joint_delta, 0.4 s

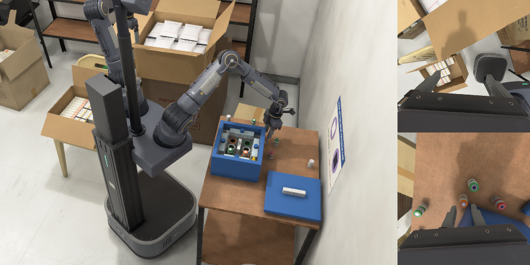R joints -7 58 -65 81 38 64 -25, 459 -439 72, -12 7 -99, -50 -86 0, 35. L joints 28 -3 -4 98 -18 74 -29, 311 455 292, 0 0 -100, 0 -100 0, 110. Torso joints 511. Base. Camera -754 -1111 1436, 51 48 -72, 71 -71 2

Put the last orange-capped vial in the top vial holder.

R525528526496515469497500 B500500500
